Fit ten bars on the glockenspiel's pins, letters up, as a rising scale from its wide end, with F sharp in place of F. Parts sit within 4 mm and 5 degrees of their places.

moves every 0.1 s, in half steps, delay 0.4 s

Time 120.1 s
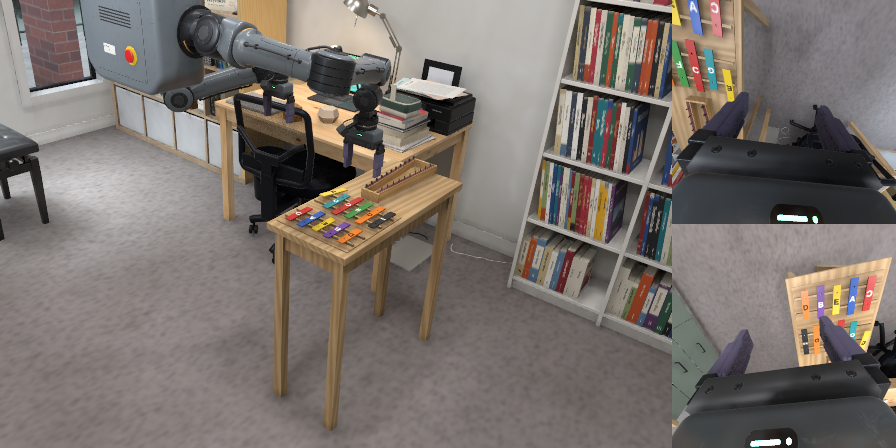C529 R529679650500600500421500562094e503591585 L459682761500600500421500562094e378655733

hold
B500500498
B501500494
B502500488
B503500481
B503500474
B504501468
B505501463
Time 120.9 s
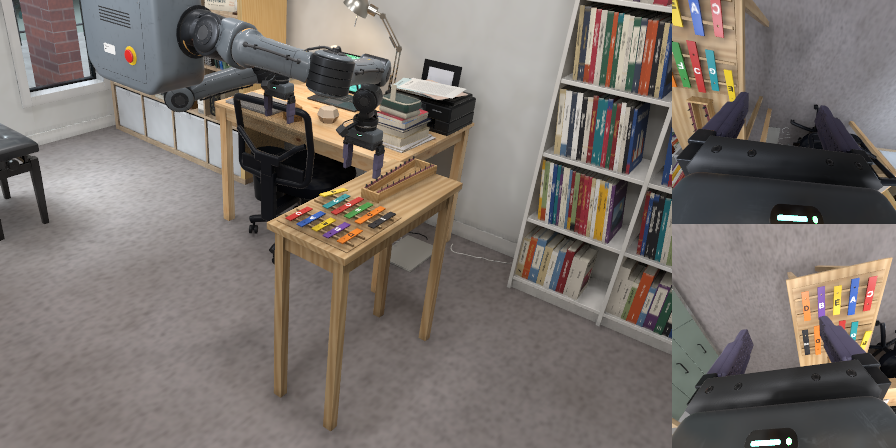C529 R529679648500600500422500563094e502591584 L460682760500600500422500563094e379655733

B506500458
B507500452
B508501447
B508501442
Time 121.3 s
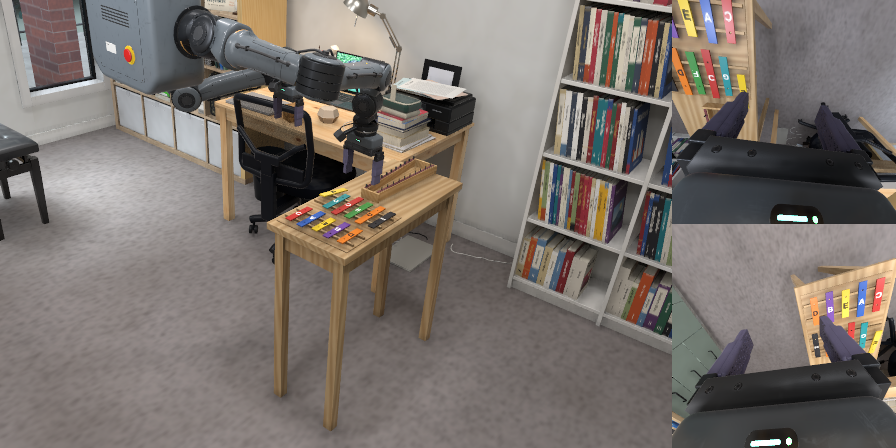C529 R528679637500600500428500569094e497591576 L469682754500600500428500569094e385655734

B509500438
B509500434
B510500430
B510501427
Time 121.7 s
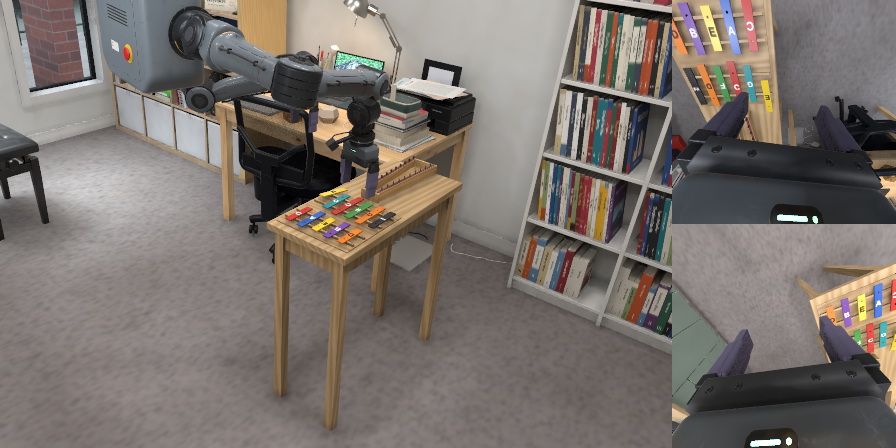C529 R524679617500600500439500580094e484591562 L484682741500600500439500580094e397655734

B511501424
B511500422
B511500420
B511500418
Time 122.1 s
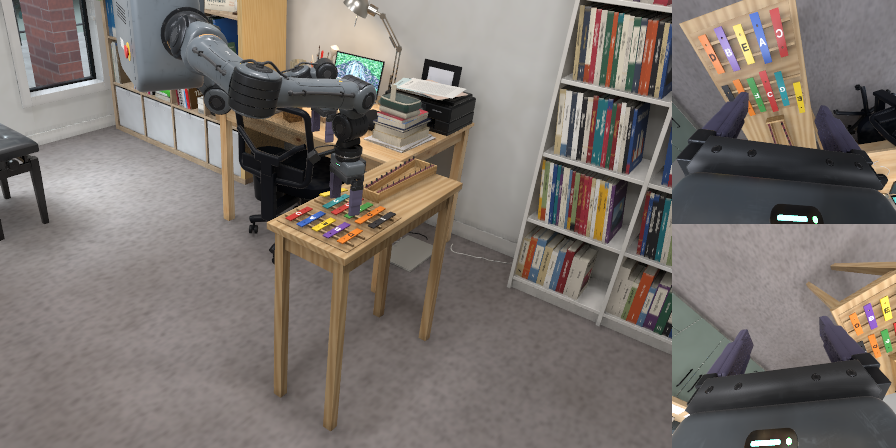C529 R514679590500600500457500590094e464591546 L500682721500600500457500590094e414655732

B512501417
B512501417
B511500418
B509497417
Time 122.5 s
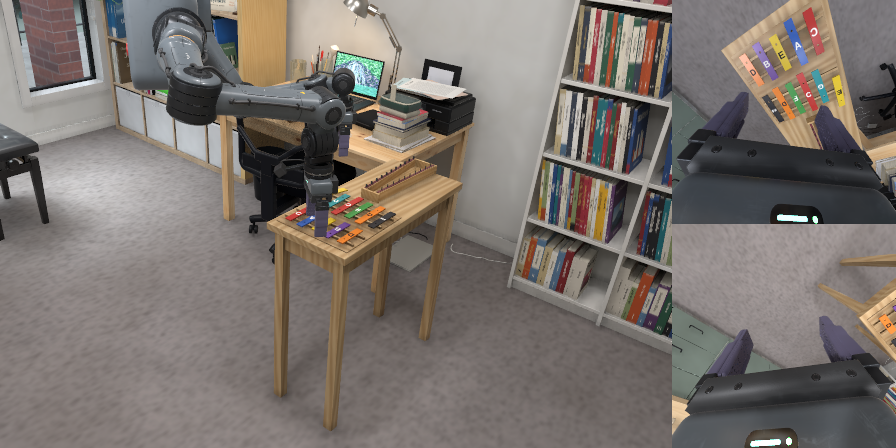C529 R495678563500600500481500598094e437591532 L514682693500600500481500598094e432655725

B507495418
B507494420
B508495422
B509496424
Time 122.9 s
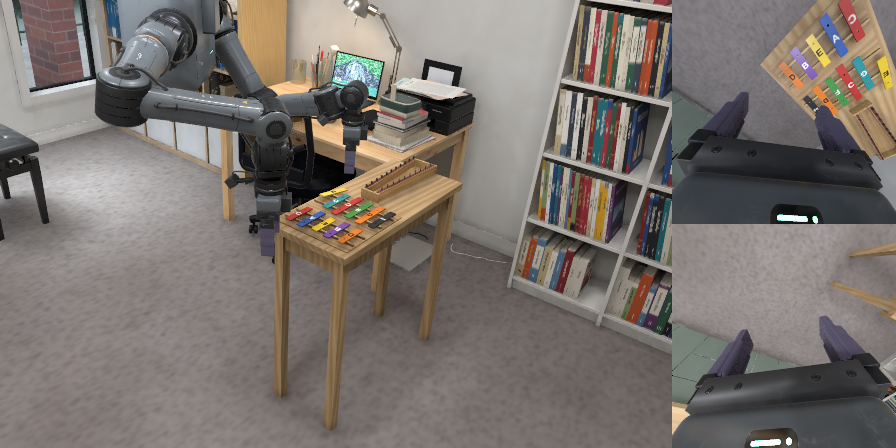C529 R469679541500600500506500600094e405591526 L520682661500600500506500600094e450655713

B509497427
B509497431
B508498434
B508498438
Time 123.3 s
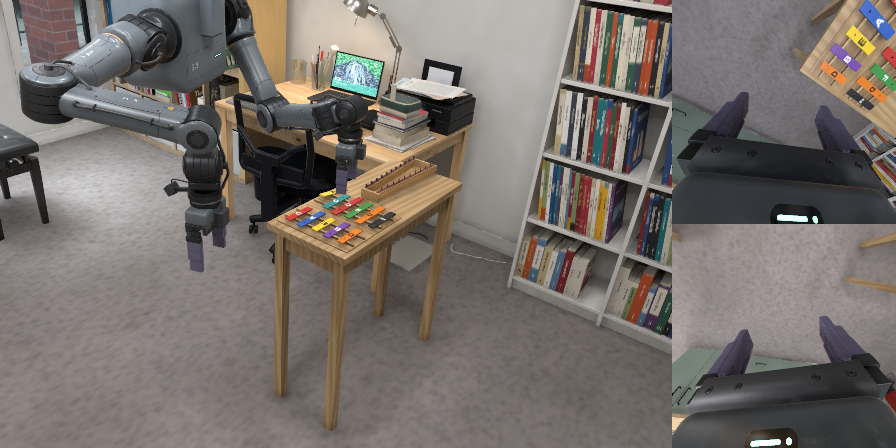C529 R437678523500600500531500595094e371591525 L517682628500600500531500595094e461655696

B508499442
B506499447
B503500452
B501500458
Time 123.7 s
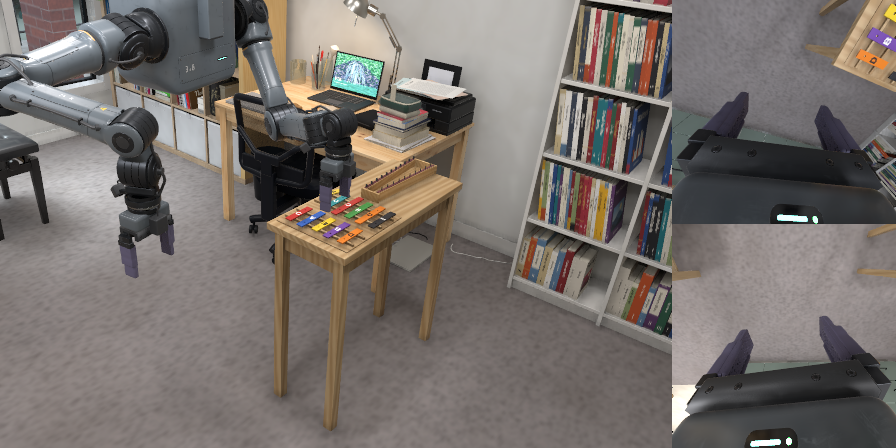C529 R409678516500600500550500587094e344591531 L508682601500600500550500587094e469655678

B500500464
B499500469
B500500475
B500500481
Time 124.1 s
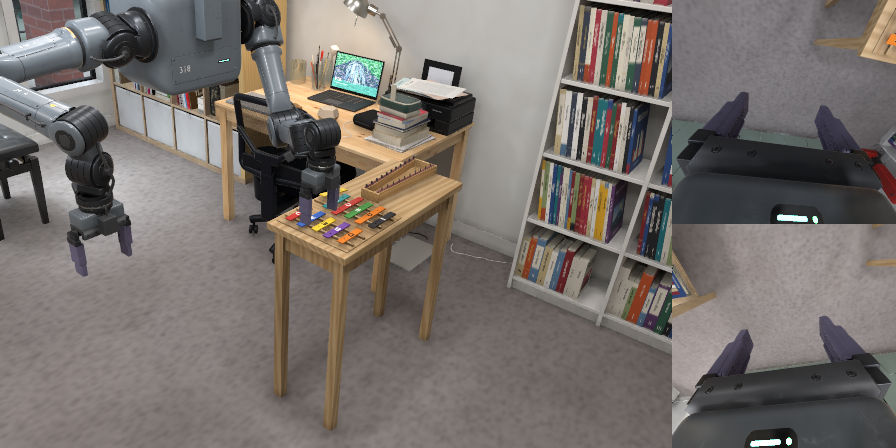C529 R386678515500600500563500578094e324591541 L498682583500600500563500578094e472655665

B500500488
B500500494
hold
hold
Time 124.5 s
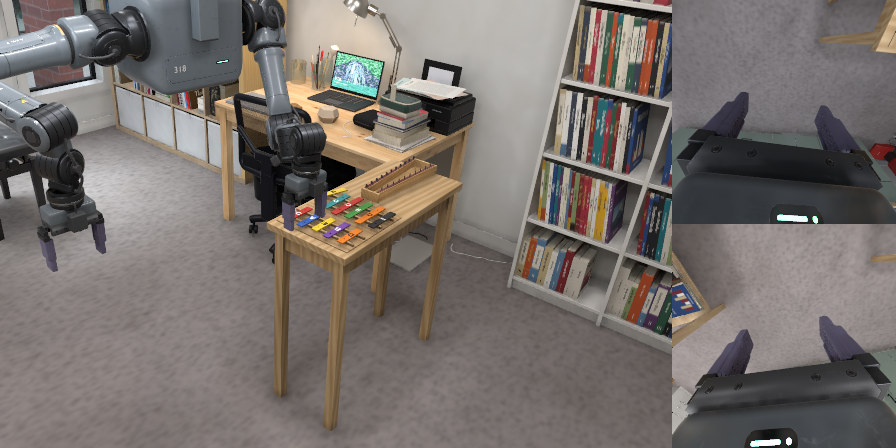C529 R373679517500600500570500572094e312591549 L490682575500600500570500572094e471655658

hold
hold
hold
L503502499
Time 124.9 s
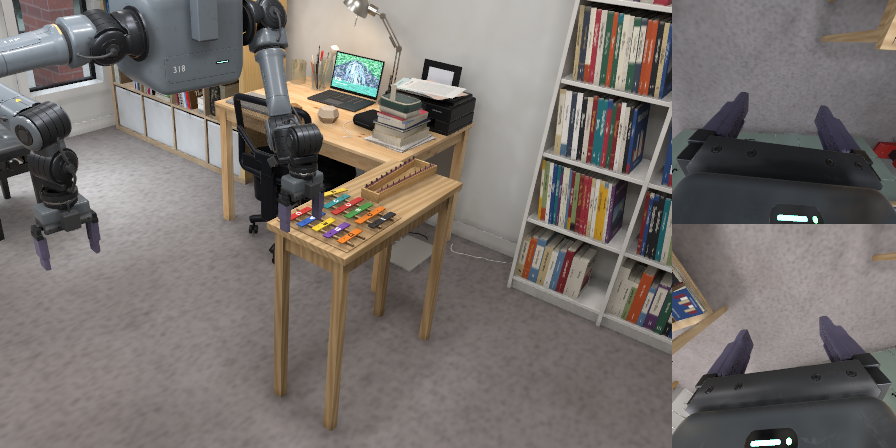C529 R371679517500600500571500570094e309591551 L489682574500600500571500570094e471655657

L509504499497500497500
L517506501496500494500
L526510500493502491500
L533514499492502488500
L541516500488502486500
L549516502487504484500
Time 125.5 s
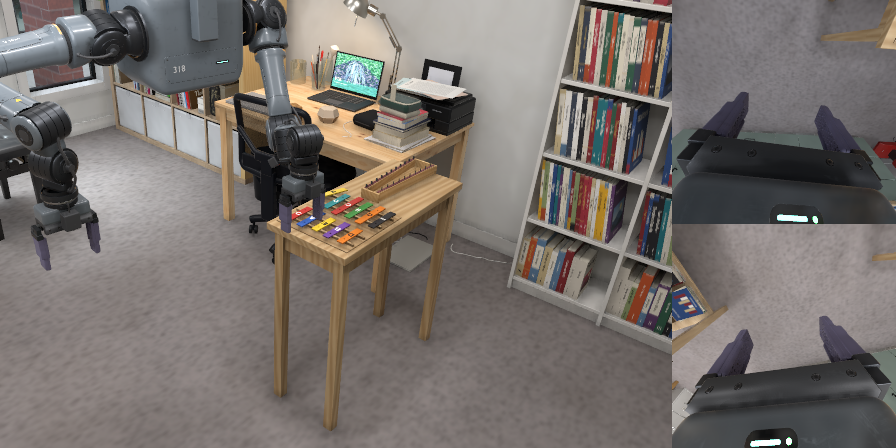C529 R371678517500600500571500570094e309591551 L490682573501600499571500570094e471655657

L558518503487504479500
L564516504484506476500
L569514506483508473500
L573512508482510471500
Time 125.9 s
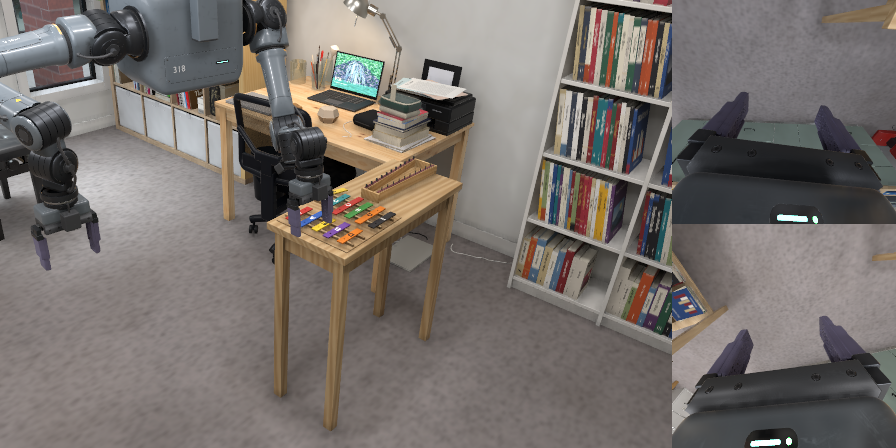C529 R371678517500600500571500570094e309591551 L497685573510599493572498570094e474657661

L575506508482510466500
L577502514483512464500e536504557
L575496517482516462500e532504562
L572490520483520460500e534502572
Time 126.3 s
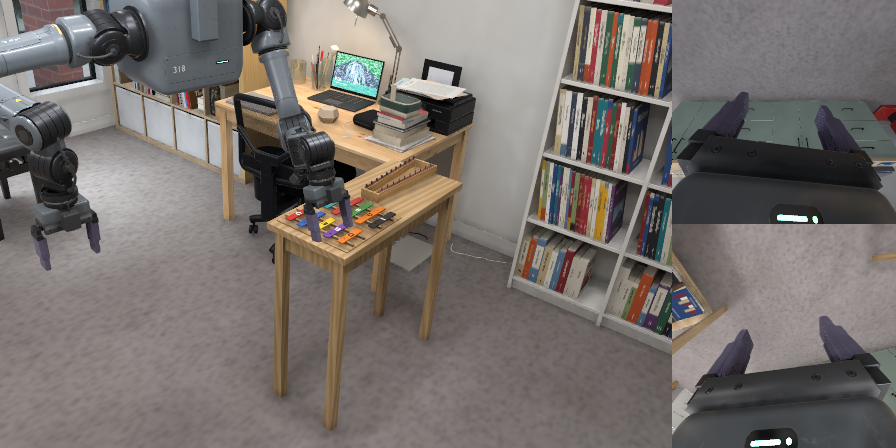C529 R371679517500600500571500570094e309591551 L511689575527595482574492567094e479660670

L570484524484522456500e539496576
L566480529486526452500e539492580
L558478536490528452500e539486586
L555478545497530451500e538478588
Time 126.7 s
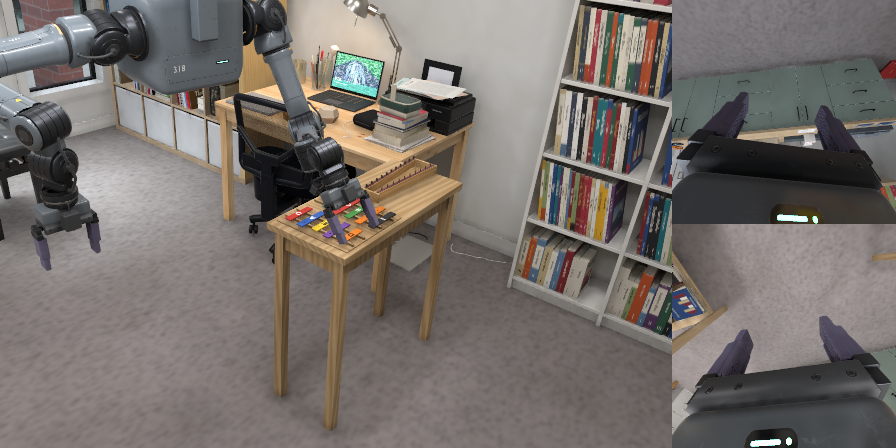C529 R371678517500600500571500570094e309591551 L528689577548581466577480561094e487661683

L550480552505534448500e537470590
L546486559512536446500e537464592
L544494569519536447500e535456591
L544498575526536446500e533448590
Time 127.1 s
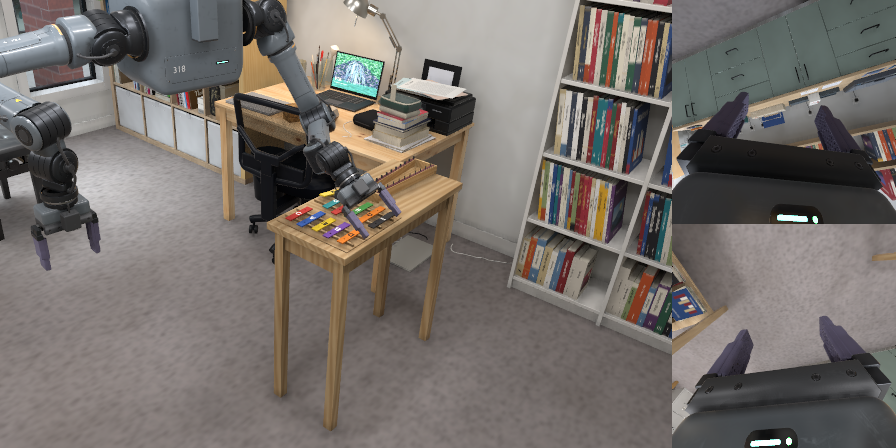C529 R370679517500600500571500570094e309591551 L542685584564557448577458549094e496659701

L541498581531536444500e530440587
L536498583536538442500e527432584
L531500585540540443500e527424579
L526498585539540445500e526418572
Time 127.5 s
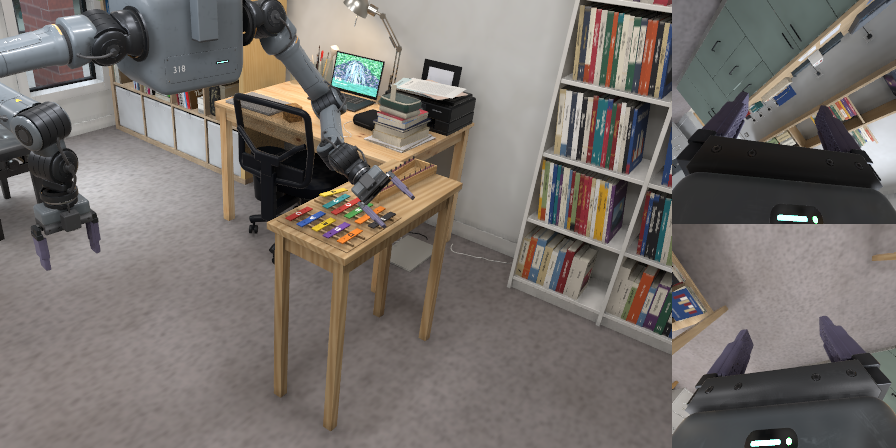C529 R371679517500600500571500570094e309591551 L553682597566536434563426523094e504651721

L518494584539542445500e522412564
L510492583538544447500e519406556
L505492580537544449500e516404548
L498490580537546450500e516398539
